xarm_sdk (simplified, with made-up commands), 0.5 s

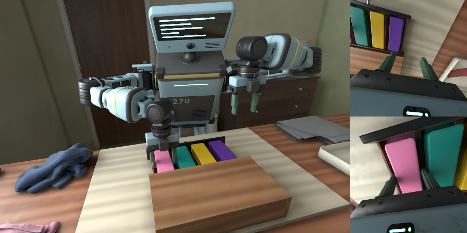R 511 -136 864, 0 0 -100, -21 98 0, 64. L 458 162 1038, 0 0 -100, -19 98 0, 65. Base. Camera 1052 -84 1277, -92 -1 -39, 1 100 -5
right.set_servo_cartesian([511.2, -136.3, 863.8, -180.0, 0.1, -168.1])
right.set_gripper_position(498)
left.set_servo_cartesian([458.1, 162.2, 1038.3, 179.9, -0.2, -168.9])
left.set_gripper_position(498)
base.move(0.0, 0.0, 0.0)

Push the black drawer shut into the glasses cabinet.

right.set_servo_cartesian([508.4, -141.0, 901.0, -179.9, -0.1, -168.1])
right.set_gripper_position(500)
left.set_servo_cartesian([447.6, 136.4, 1023.5, 179.9, -0.2, -168.8])
left.set_gripper_position(313)
base.move(0.0, -0.2, 0.0)
